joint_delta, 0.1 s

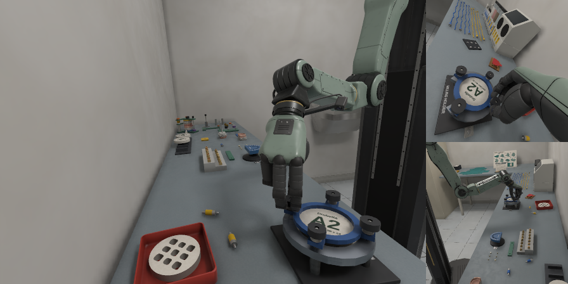R joints -3 12 93 17 -72 -28, 634 104 95, 0 0 -100, 86 51 0, 17, tips 20 38 148, 31 74 149, 8 74 149, -13 52 67. Torso joints 749. Camera 929 355 317, -44 -86 -25, -88 48 -8

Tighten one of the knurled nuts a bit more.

R468480529401526668485t504525491i498487495m500488495r500500500
